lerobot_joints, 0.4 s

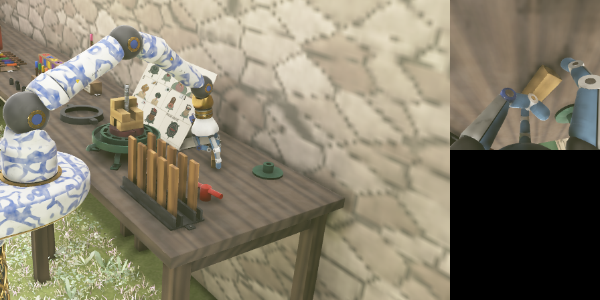R joints -9 57 -6 70 0 48 42, 667 34 19, 11 -9 -99, 80 -58 14, 99, tips 0 27 99, 63 36 146, -63 37 147. Torso joints 537. Base. Camera -350 -1331 764, 58 72 -39, 80 -60 8
{"j1.pos": -9.1, "j2.pos": 56.8, "j3.pos": -6.5, "j4.pos": 70.1, "j5.pos": -0.1, "j6.pos": 47.6, "j7.pos": 41.8, "grip.pos": 70, "thumb_x.pos": 0.0, "thumb_y.pos": 27.2, "thumb_z.pos": 99.0, "index_x.pos": 62.8, "index_y.pos": 36.4, "index_z.pos": 146.4, "middle_x.pos": -63.3, "middle_y.pos": 36.6, "middle_z.pos": 146.6, "t1.pos": 537.0, "forward.pos": 0.0, "left.pos": 0.0, "turn_left.pos": 0.0}

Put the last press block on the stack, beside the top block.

{"j1.pos": -9.1, "j2.pos": 56.9, "j3.pos": -6.5, "j4.pos": 70.1, "j5.pos": -0.1, "j6.pos": 47.3, "j7.pos": 41.8, "grip.pos": 60, "thumb_x.pos": 0.0, "thumb_y.pos": 28.1, "thumb_z.pos": 99.8, "index_x.pos": 47.8, "index_y.pos": 27.4, "index_z.pos": 148.4, "middle_x.pos": -50.3, "middle_y.pos": 28.6, "middle_z.pos": 148.6, "t1.pos": 537.0, "forward.pos": 0.0, "left.pos": 0.1, "turn_left.pos": 0.0}
